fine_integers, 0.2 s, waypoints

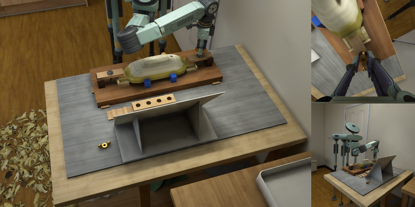R 500 205 153, 0 0 -100, -87 50 0, 20. Base. Camera 1520 -328 1120, -60 18 -78, 28 96 1
49980,20476,15266,15735,-27162,7,1961,0,0,0

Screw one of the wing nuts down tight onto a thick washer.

49995,20337,14897,15616,-27230,8,1174,1,4,0
